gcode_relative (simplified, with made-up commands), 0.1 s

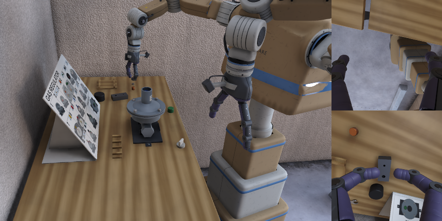R 381 -532 101, 9 2 -100, -6 100 2, 20, tips 0 -19 130, 0 18 131. L 398 293 321, 0 0 -100, 0 -100 0, 126, tips 0 75 146, 0 -74 147. Base. Camera 810 786 714, -38 -78 -49, -91 40 5

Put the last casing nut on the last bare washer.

T1 G91 G1 X-10.0 Y-24.6 Z-7.3 A0.0 B-0.5 C-2.7 S20.2
